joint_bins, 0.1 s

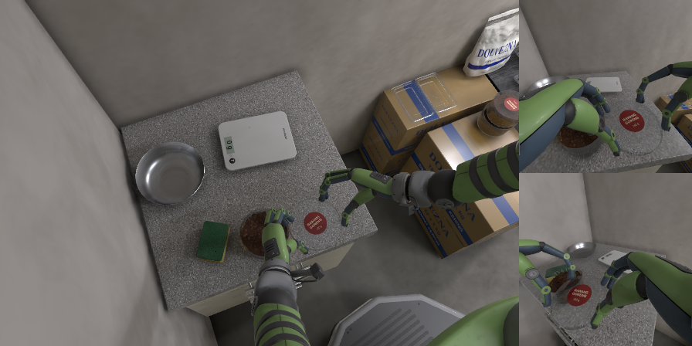R joints -25 28 -7 134 -14 -29 33, 538 36 103, 7 60 -80, 99 8 15, 61, tips 15 3 145, 23 78 144, 6 78 143. L joints -4 16 -11 136 -59 -23 54, 538 152 104, 7 -51 -86, -98 10 -14, 61, tips 15 -3 145, 23 -78 144, 6 -78 143. Torso joints 394. Camera 367 323 1000, 36 -19 -91, -55 -83 -4

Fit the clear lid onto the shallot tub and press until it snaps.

136 134 138 116 107 134 137 129 128 128 128 128 128 128 128 128 128 124 125 121 131 149 126 113 126 128 128 128 128 128 128 128 128 128 128
